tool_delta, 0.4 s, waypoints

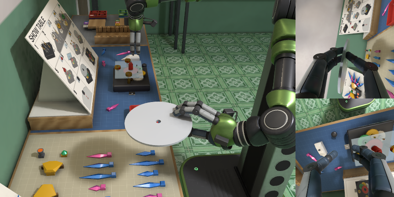R -39 518 1151, 0 100 0, -3 0 -100, 34, tips 0 -26 145, 12 25 147, -12 25 146. L 89 447 603, -91 -17 37, -16 98 7, 0, tips 0 9 144, 12 -7 146, -12 -6 146. Base. Camera 625, 1 56 83, 100 -2 0

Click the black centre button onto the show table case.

R525470510500499461499t500500500i500500500m500500500 L500500500500500500500t500475486i500526484m500523487 B500500500
